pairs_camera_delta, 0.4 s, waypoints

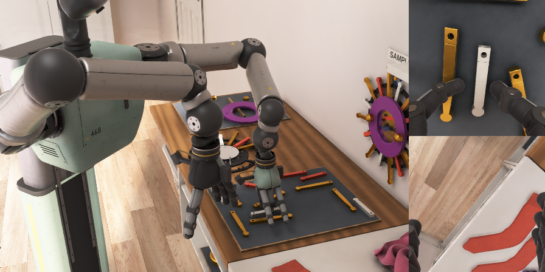R 10 173 1186, 4 90 43, 56 -38 74, 126, tips 0 -75 145, 23 74 147, 0 74 147, -23 74 147. L 186 217 1619, 5 91 41, -26 -38 89, 29, tips 0 25 144, 23 -103 129, 0 -22 146, -23 -103 129. Base. Camera 939, -4 -90 -43

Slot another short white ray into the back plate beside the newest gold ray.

R: position x=+0 y=-1 z=+0 rotation rx=+0.0 ry=+0.0 rz=-0.1 | L: position x=+0 y=+5 z=+7 grip=+1 thumb thumb_x=+0 thumb_y=+1 thumb_z=+0 index index_x=+0 index_y=+0 index_z=+0 middle middle_x=+0 middle_y=-1 middle_z=+0 ring ring_x=+0 ring_y=+0 ring_z=+0 | base forward=+0 left=+0 turn_left=+0.0
